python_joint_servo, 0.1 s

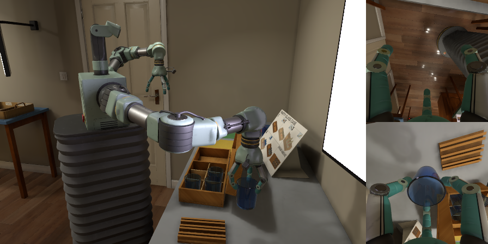R joints 70 79 -72 92 -128 107 54, 418 -536 199, 0 0 -100, -25 97 0, 67, tips 0 -43 146, 36 20 146, -36 20 146. L joints 133 59 -113 115 -103 116 -76, 396 310 406, 0 0 -100, 0 -100 0, 142, tips 0 82 147, 71 -41 147, -71 -41 147. Torso joints 467. Base. Camera -98 -1153 670, 39 87 -29, 91 -41 -1
right.servo_j([1.222, 1.374, -1.257, 1.612, -2.234, 1.868, 0.949])
right.gripper.move(0.067)
right.move_thumb(0.000, -0.043, 0.146)
right.move_index(0.036, 0.020, 0.146)
right.move_middle(-0.036, 0.020, 0.146)
left.servo_j([2.327, 1.025, -1.977, 2.008, -1.801, 2.021, -1.323])
left.gripper.move(0.142)
left.move_thumb(0.000, 0.082, 0.147)
left.move_index(0.071, -0.041, 0.147)
left.move_middle(-0.071, -0.041, 0.147)
torso.move(0.467)
base.move(0.000, 0.000, 0.000)

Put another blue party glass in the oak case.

right.servo_j([1.253, 1.291, -1.264, 1.560, -2.274, 1.898, 0.901])
right.gripper.move(0.052)
right.move_thumb(0.000, -0.023, 0.141)
right.move_index(0.015, 0.004, 0.139)
right.move_middle(-0.015, 0.004, 0.138)
base.move(0.000, 0.006, -0.034)
